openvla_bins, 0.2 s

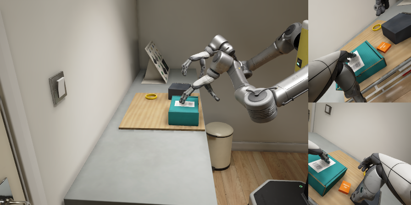R 220 -156 1467, -21 96 19, -98 -19 -12, 77, tips 11 4 133, 25 97 136, 7 97 135, -11 98 132. L 241 -8 1327, 13 92 38, 98 -6 -18, 104, tips 6 32 123, 27 -143 117, 5 -155 119, -15 -141 119. Base. Camera 1449, -3 -93 -38

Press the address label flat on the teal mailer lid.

129 128 128 128 128 128 189 128 128 128 128 128 128 128 128 128 128 128 128 132 138 132 128 128 128 255 128 128 128 128 131 130 128 128 128 128 128 128 128 128 128
